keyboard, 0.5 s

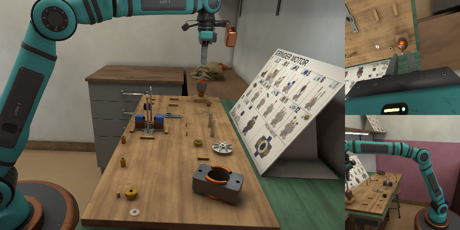R 135 163 1013, 1 100 0, 4 0 100, 23. Camera 357, 1 38 93, 100 -2 0

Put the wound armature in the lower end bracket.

> f22
